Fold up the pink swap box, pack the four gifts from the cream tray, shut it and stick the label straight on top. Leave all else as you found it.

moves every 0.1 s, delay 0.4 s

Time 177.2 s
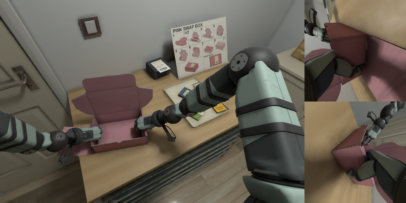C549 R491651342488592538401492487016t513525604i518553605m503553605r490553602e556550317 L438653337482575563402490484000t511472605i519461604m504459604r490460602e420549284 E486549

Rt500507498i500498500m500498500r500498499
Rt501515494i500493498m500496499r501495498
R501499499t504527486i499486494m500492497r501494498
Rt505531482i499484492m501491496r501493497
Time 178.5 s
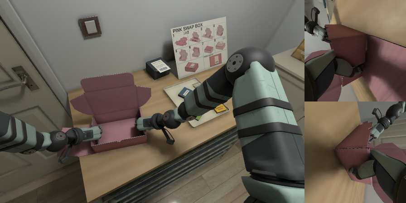C549 R491652344490587549401495488003t513532603i518547604m504549604r490551602e555550317 L438653337482575563402490484000t512472605i519461604m504460604r490460602e420549284 E486549

R502517500t503512496i499495498m500497499
R502516500t504511497i500496499
Ri500497499m500498499
R503514500500499499500t504510497i500498499
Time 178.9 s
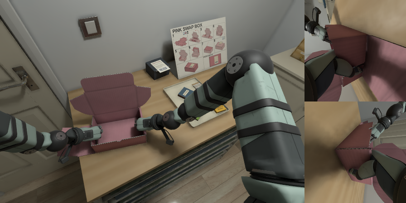C549 R491653344489586549401494488004t511531603i519546604m503548604r490550601e555552319 L437653338481575563402490484000t512472605i519461604m504460604r490460602e419550285 E486549

Rm500499500
Rt504509497
Rt504509498i500499500
R502515500
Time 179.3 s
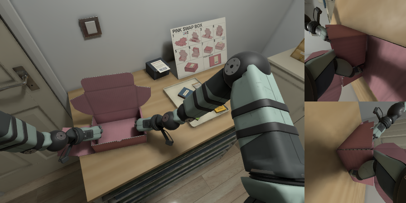C549 R490654345489587549401494488005t509529603i517546604m503548604r490550602e555553320 L437653338482575563402490484000t512472605i519461604m504460604r490460602e420550286 E486549

R502517500
R502517501
hold
R503516501
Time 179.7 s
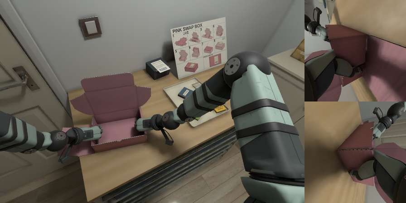C549 R490654344489587548401494488006t509529604i517546604m503548604r490550602e555553319 L438653338482575563402490484000t512472605i519461604m504460604r490460602e420550286 E486549

hold
hold
R503517501t505509498
hold
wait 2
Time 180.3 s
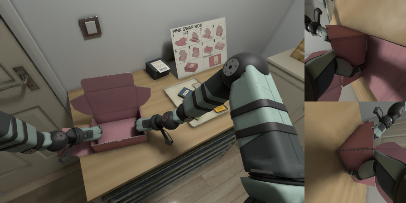C549 R490655345489587547401494488006t509528604i517546604m503548604r490550602e554554320 L437653338482575563402490484000t512472605i519461604m504460604r490460602e419550286 E486549

R503513501
R503509500
R502505500
R502501500
R501498500
R501495499t503508497
R500495499t502510497i500497499m500497499
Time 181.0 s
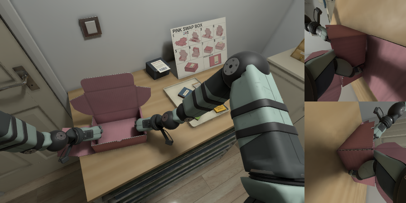C549 R490654344490587547401495488006t509528604i517546604m503548604r490550602e554553319 L438653338482575563402490484000t512472605i519461604m504460604r490460602e420550285 E486549

hold
hold
Rt501510497
Rt502514496i499496499m501497499r500499500 Lt502481493i498508496r500501500e495502499
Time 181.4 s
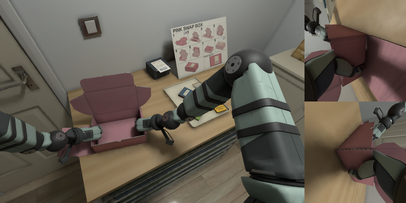C549 R491653343490587548401495488006t511528604i518547604m503548605r490550602e555552318 L438653337482575563402490484000t512472605i519461604m504460604r490460602e420549284 E486549

Rt503526489i499489495m501493497r500497499 Lt504470486i497515492m500504498r500502499e484503494
Rt506537479i499482491m501489495r500495498 L500501499t506460476i496523486m500508495r501504498e474505488
Rt506537478i499482490m500489494 Li496525485r501504498e471507485
Rt507538477i499481490m500489494r501495498 Li497525484m500508495e472509485
L501501499e473512485
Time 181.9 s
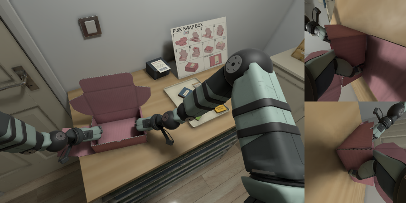C549 R491653343490587549401495488006t511528604i518546604m503548605r490550602e555551318 L438653337482575563402490484000t512471605i519460605m504460604r490460602e419549284 E486549

Rm502489494 Le474513484
R500499499499499501500t503521492i499491496m501494498r500498499 L500499499500500499500t502479491i499513494m500504498r500502499e480512487
R499499500498499500500t500501500i500500499m499500500r499500500 L499497499500498498500t501500500i501500500m501500500r500499500e488508492
R499499501497499500500t500499500i500501500m499501500r499501500 L499495500501496497500t500501500i501500500m501499500e495502496
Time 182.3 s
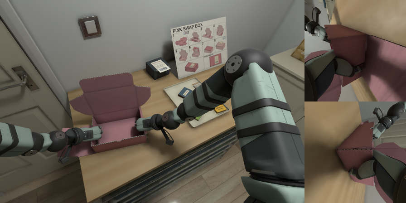C549 R491653343490587549401495488003t510530604i517545604m502547605r489549602e555551318 L438653337482575563402490484000t512469604i518460605m505460603r490461601e407551278 E486549

R499499501496499500500r500501500 L499494500501496497500i501500500r500499500e497501497
R499499501496499499500t500500499i500501500m500501499r500502500 L499493499498496496500t500500499i500499500m501499499r500499500
R499499501496498499500m500501500 L499490498492497495500m500499500r500499500
R499500501496498499500t500496500i500505500m499506500r500505500 L499487497487498494500t500503499i499495500m501495500r500495499
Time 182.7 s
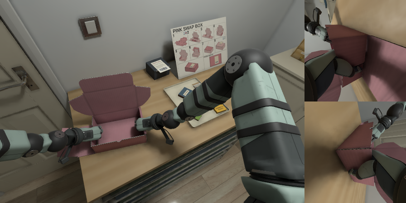C549 R490653344490588547401495487005t510529604i517545604m503547605r489549602e554551318 L438653337482576563402491483000t512470604i517459605m503459604r490461601e399555272 E486549

R499500501496499499500t502492500i500511501m500509501r500508500 L498486497484497493500t501507500i500488500m500490501r500488500
R498500501496499499500t503489500i500516501m501511500r500510500 L499485497483497493500t501510500i500485500m500487501r500482500
R498500501497498499500t502489500i500514501m501511500r500511500 L501484498483497494500t501510500i500485500m499486501r500489501
R499500501497498499500t501490500i500512500m501511500r500512500 L502482499484497494500t500510500i500487500m499486501r500487500
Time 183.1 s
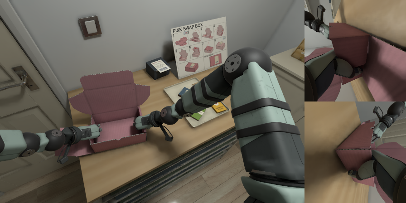C549 R490653344490590541401496485009t510527604i517547604m502549604r489551602e554551317 L437650337484580558403496477002t512473604i518458605m505458603r490459602e398553270 E486549

R499499502496499500500t500490500i500511500m501512500r500512500 L501479499484498493500t500510500i500488500m499487501r500489500
R499499502496499500500t500489500i500511500m500512500r501512500 L497478497487499491500t500507500r500490500
R499500501496499499500t500489500i500511500m500511500r501512500 L491479495490500487500t500503500
R498500499497499498500i500507500r500507500 L484481494494500484500
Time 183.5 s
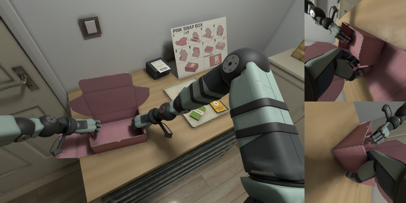C549 R489653345490593536401496483032t512517604i517562605m503560605r489561602e552551317 L437644335490593535403500474025t513481604i518444605m505445604r490443602e400547269 E486549

R498501498498500497500i500503500m500504500r500503500 L478485493496501483500t500499500
R499501498498500497500 L475490493498502483500
R500501498498500497500 L472495493501501482500
R501501498498500497500 L470498492502501482500
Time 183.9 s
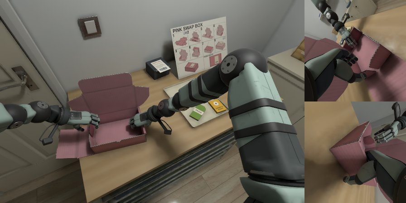C549 R488653346491595530402496482058t512504604i517575605m503575605r490577602e551551317 L435635333504599516404508472045t513490604i518432605m504433605r489432602e398546266 E486549

R501501498498500496500 L469499491502501482500
R500501498498500497500 L470503492503501483500
R500501498499500497500 L470510492504500484500
R501502498499500497500t501500500 L470515491504500485500
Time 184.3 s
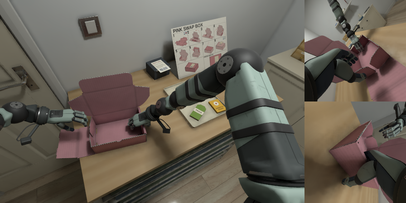C549 R488654345495596527402500482066t512500604i518579605m503578605r490580602e550551317 L426630331530595513409532473045t513489604i518432605m504432605r489432602e389556259 E486549

R501502498498500497500 L471517491504499486500
R500503498498500497500 L473518492504497486500
R500504498498500496500 L481520494504492488500
R501505497498500496500i502500500 L488522496504487491500
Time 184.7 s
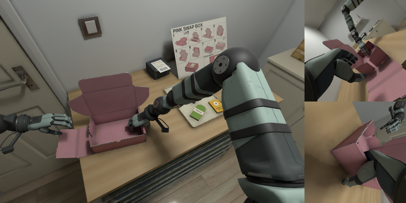C549 R488654345500597524402504482066t512500604i517579605m503578605r490580602e547550317 L412632328553583516420556476045t513489604i518432605m504432605r489432602e383576254 E486549

R501506497498500495500 L492523498504485492500
R501507497498500495500i503500500 L494523498504485493500
R501507496498500496500t500500501 L497514499502490496500
Ri503500501 L500504500
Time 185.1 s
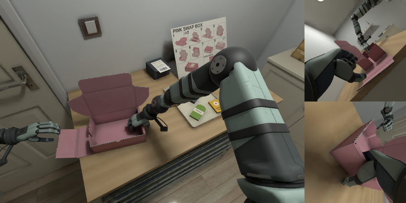C549 R487654345503598522402507481066t513500604i516578605m503578605r490580602e545550317 L400639325568570524435572476045t513489604i518432605m504432605r489432602e386598252 E486549

Rt499501501i504500501
hold
R501508497i503498501m500499500r500498500
Rt500507501i502494501m500497500r500495500
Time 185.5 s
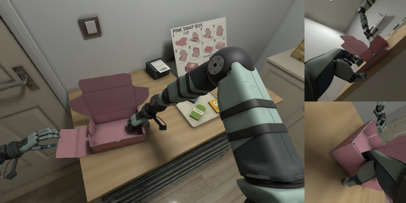C549 R487654345506598520402509482067t513499604i516579605m503578605r490580602e544550317 L397648325568561541448579468045t513489604i518432605m504432605r489432602e387608247 E486549

Rr500493500 L501499499
L502499499
hold
hold
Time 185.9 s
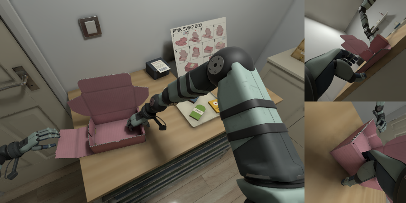C549 R487654345505598519402509482067t512499605i516579605m503578605r490579602e544550317 L397648325567561541448579468045t513489604i518432605m504432605r489432602e387608246 E486549

Rt500502500
hold
L504501497500502500500t500496500i500504500m500504500r500503500
L510504491500506500500t500495500i500505500m500505500r500505500
L515507491500508501500i500505500m500505500
Rt500501500i502496500m500501500 L516507497499507502500t500496500i500505500m500505500r500505500
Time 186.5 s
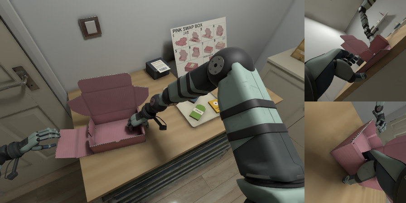C549 R487654345505598519402508481061t513504606i515579605m503576605r490572602e544550317 L397648325567561541448579468045t513489604i518432605m504432605r489432602e387607246 E486549

Rt500499500i502497500 L516506503499505502500t500496500i500505500m500505500r500505500
Rt500498499 L515506504499504502500i500505500m500505500r500505500
Rt500497500i502498501m500501500 L512505503499503501500t500497500i500505500m500505500r500505500
Lt500497500i500505500m500505500r500505500
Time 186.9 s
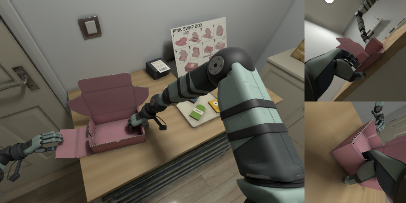C549 R487654345505598519402508482061t513504605i515578605m503576605r490572602e544550318 L402650323570562535444578472036t513485604i518437605m504437605r490436602e387608246 E486549

R502507497500500496500t500498500m500501500 Lt500496500i500505500m500505500r500505500
Lt500496500i500505500m500505500r500505500
Rt500504500i502496500m500499500 Lt500496500i500505500m500505500r500505500
Rt500507501i502495501 Lt500496500i500505500m500505500r500505500
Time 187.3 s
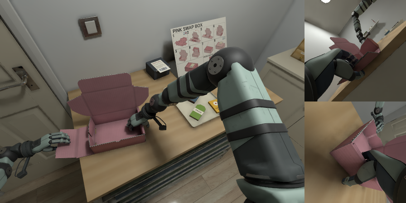C549 R487654345505598519402509482065t513500605i515578605m503577605r490572602e544550317 L408653324571564531441577474026t513481604i518443605m504443605r490442602e388608249 E486549

L503494501499503503500t500496500i500505500m500505500r500505500
L506485502497507508500t500496500i500505500m500505500r500505500e491474506
Rt500502500 L507479503496507512500t500496500i500505500m500505500r500505500
Rt500499500i502496501m500501500 L509478503495504513500t500501500i500506500m500505500r500505500
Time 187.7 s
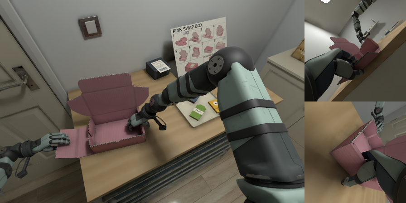C549 R487654345506598519402509482065t513500605i515579605m503577605r490572602e544550317 L408653324570564531441577474016t513477604i518449605m504449605r490448602e389608250 E486549

Rt500498500i502497501 L511479502495502513500t500496499i500502499m500501499r500506500
Rt500498500 L511480502495501514500t501487496i499505497m500502498
Rt500498500i502498500 L512480503495500514500t502477492i499510494m500503497
Rt500504500i502496500m500499500 L514481504495500515500t503474488i499511492m500505496r501504498
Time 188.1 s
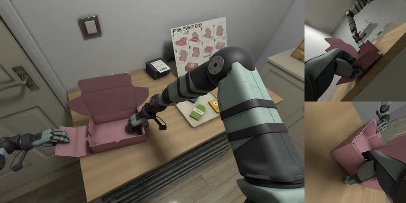C549 R487654345505598519402509481062t513503605i515579605m503576605r490572602e544550317 L410647325563574522430567476007t513474605i518455606m504455606r489454602e385597251 E486549

Ri502495500 L516482504495500515500i499510494m500505497r501506497
Rt501505501i502495501 L517482504495500515500t503476489i499511495m500506498
L518484505495500515500m501506498
L520486505495501516500
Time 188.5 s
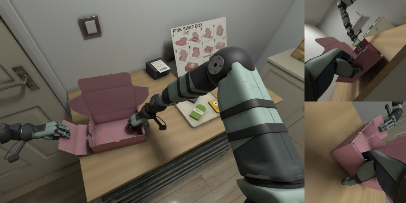C549 R487654345505598519402509482065t512500605i515579605m503577605r490572602e544550317 L415639326547587515418549472000t513470604i517459604m504458604r489457603e382576253 E486549

Rt500499500i502496501m500501500 L521488506494500516500r502507497
L521489506494500515500
Rt500501500i502495501 L521491506495500515500
Rt500504500i502494501m500499500 L522493506495500515500
